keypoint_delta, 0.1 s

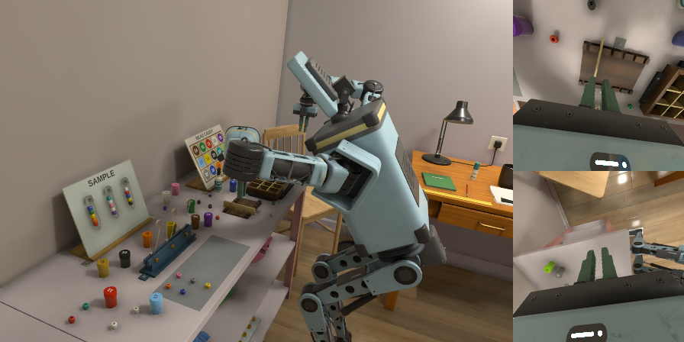R 273 494 1801, 0 100 1, 92 1 -39, 13. L -4 604 1243, 1 100 0, 39 -1 92, 13. Base. Camera 677, 3 38 93, 100 -8 0

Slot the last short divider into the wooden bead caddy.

R500500500500500501500500501 L497506494500500499500500499 B500500500
